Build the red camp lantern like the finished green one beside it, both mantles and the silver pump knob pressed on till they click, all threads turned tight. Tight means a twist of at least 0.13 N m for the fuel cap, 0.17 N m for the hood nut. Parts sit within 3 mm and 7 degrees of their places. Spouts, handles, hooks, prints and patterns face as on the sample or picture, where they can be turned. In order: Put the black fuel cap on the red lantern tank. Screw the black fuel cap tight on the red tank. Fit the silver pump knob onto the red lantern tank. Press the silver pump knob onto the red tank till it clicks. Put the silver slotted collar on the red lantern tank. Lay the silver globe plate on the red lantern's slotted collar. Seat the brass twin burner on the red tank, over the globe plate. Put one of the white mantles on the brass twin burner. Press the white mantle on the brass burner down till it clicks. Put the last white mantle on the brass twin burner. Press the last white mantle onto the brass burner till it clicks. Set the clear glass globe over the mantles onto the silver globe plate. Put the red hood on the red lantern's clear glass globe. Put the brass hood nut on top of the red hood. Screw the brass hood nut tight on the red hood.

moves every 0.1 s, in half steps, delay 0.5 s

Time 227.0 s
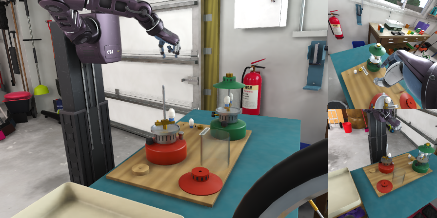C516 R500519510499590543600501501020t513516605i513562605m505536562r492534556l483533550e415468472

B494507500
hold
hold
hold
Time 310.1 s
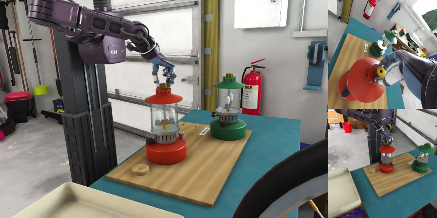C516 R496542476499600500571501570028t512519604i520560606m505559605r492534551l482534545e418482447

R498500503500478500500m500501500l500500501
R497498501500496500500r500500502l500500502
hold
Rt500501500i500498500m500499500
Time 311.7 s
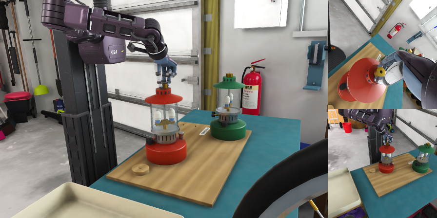C516 R495542476498600500571501571020t512522604i520554606m505556605r492534554l482533549e419481447

R499498502498598499500
R499496502498608499500r500500498l500500498
R501496503498610499500
R501496503498604499500e593470518
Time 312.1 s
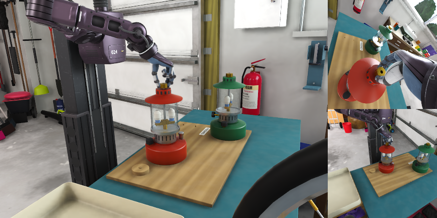C516 R496542476498600500598502520019t512523604i520554605m505556605r492534552l483534547e414480447

R501496503498570499500r500501498l500501499
R499496502498532499500
Rt502515496i499491498l500501499
Rt502512497i499493498m500492497r499501499l500501499
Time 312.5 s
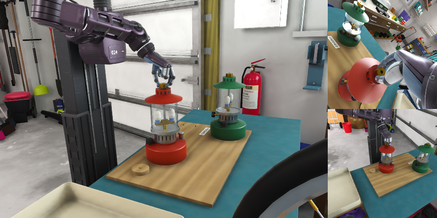C516 R496542476499600500587501451019t512523604i520554605m505556605r492534549l482534545e423480447

R498496503t502514496i499492498
Rt501509498i499495498m500495498e499490502
R498496503500498500500t500502500i500499500m500499500r501500500l500499500
R498496503500480500500t500498500i500502500m500502500e479492496
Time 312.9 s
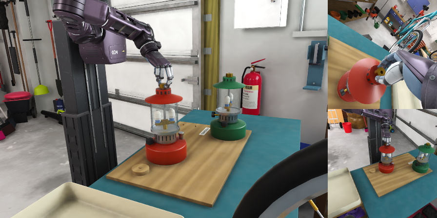C516 R496542476500600500568500427019t512523604i520554605m505556605r492535548l482535544e432476450

R498498503502438501500t500496500i500504500m500504500
R498498503502402501500r500499500e409532481
R496500502500388500500
R497500501501390498500i499503500r500499502l500500502
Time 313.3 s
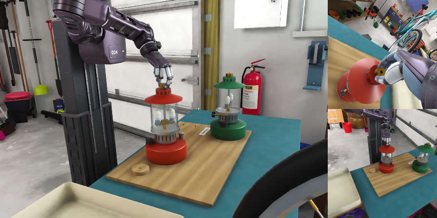C516 R496542476500600500568500427020t512522605i521554606m505556605r491536547l482535543e432475450

R501500503501402498500m500499500
R503498502501412498500r500500502
R504498501501416498500t500501500r499500503l501499502e501518498
R502500501501414498500r499499503l501499503
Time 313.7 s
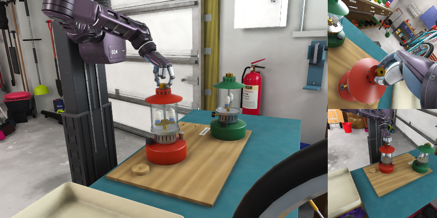C516 R495542476498600500597502475028t512518605i521558606m505560606r492535547l482534543e418479447

R499500502501410498500i500499500r500499504l500500503
R501498503501402498500r500500504
R501500506500390500500r500500502l500500501
R501500506500386500500r500500502l501499502
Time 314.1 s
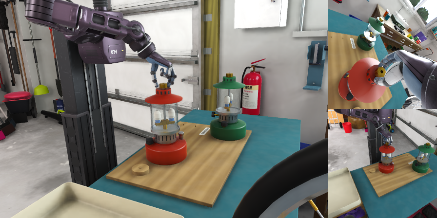C516 R496542476499600500593501538029t512518605i520560606m505559605r492534550l482534545e414480447

R502500504501392498500e586504515
R501498503503422499500l500500501
R499498504500462500500l500500501
hold
